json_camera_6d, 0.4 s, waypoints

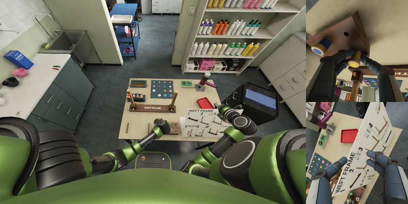R 452 67 699, 29 9 95, 46 86 -22, 45, tips 0 -32 145, 12 31 147, -12 30 147. L 92 198 918, 34 24 91, -84 -36 41, 11, tips 0 14 144, 12 -14 146, -12 -13 146. Base. Camera 955, 0 -51 -86
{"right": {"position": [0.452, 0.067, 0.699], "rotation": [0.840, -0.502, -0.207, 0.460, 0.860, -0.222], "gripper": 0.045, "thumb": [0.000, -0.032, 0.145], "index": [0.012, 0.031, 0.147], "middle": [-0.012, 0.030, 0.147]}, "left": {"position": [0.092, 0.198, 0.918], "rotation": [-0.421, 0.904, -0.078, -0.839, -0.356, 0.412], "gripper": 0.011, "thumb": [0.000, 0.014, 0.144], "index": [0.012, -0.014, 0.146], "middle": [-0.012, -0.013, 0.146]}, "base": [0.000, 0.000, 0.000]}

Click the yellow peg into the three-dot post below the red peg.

{"right": {"position": [0.452, 0.067, 0.698], "rotation": [0.837, -0.506, -0.207, 0.464, 0.858, -0.219], "gripper": 0.046, "thumb": [0.000, -0.032, 0.146], "index": [0.012, 0.031, 0.146], "middle": [-0.012, 0.030, 0.147]}, "left": {"position": [0.092, 0.186, 0.896], "rotation": [-0.421, 0.904, -0.075, -0.838, -0.357, 0.412], "gripper": 0.000, "thumb": [0.000, -0.015, 0.128], "index": [0.012, 0.009, 0.134], "middle": [-0.012, 0.010, 0.135]}, "base": [0.000, 0.000, 0.000]}
